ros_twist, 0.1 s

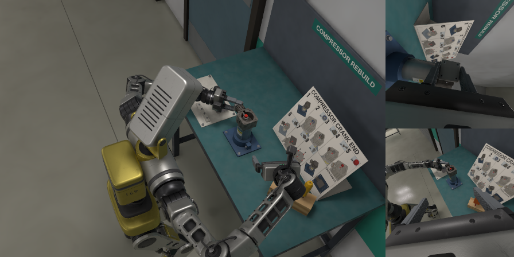R 394 -228 1252, 28 76 -59, 94 -34 0, 110. L 540 205 972, 72 -69 -2, 1 -1 100, 43. Base. Camera -154 -715 2343, 26 52 -81, 91 -41 3

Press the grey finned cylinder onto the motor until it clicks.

right_twist: {linear: {x: 0.000, y: 0.000, z: 0.000}, angular: {x: 0.00, y: 0.00, z: 0.00}}
right_gripper: {position: 0.110}
left_twist: {linear: {x: 0.002, y: -0.007, z: 0.000}, angular: {x: 0.00, y: 0.00, z: 0.00}}
left_gripper: {position: 0.034}
cmd_vel: {linear: {x: 0.000, y: 0.000}, angular: {z: 0.00}}
